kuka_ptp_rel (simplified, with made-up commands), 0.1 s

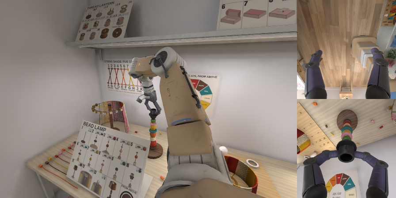R joints -23 137 -14 65 -74 43 107, 258 -698 285, -13 -21 -97, 86 -52 -1, 32, tips 0 -25 130, 0 23 130. L joints 139 27 -137 75 -83 44 -147, 435 362 296, 0 0 -100, 0 -100 0, 126, tips 0 75 146, 0 -74 147. Torso joints 482. Base. Head -69 19. Camera 56 -88 594, 34 -88 -33, -93 -36 0

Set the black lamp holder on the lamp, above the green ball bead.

R: PTP_REL {A1 0.30, A2 -0.05, A3 -0.04, A4 0.30, A5 0.12, A6 -0.23, A7 -0.30}
R: GRIP(18.5)
R: SET_thumb({thumb_x 0.0, thumb_y -5.1, thumb_z 1.0})
R: SET_index({index_x 0.0, index_y 6.0, index_z 1.0})
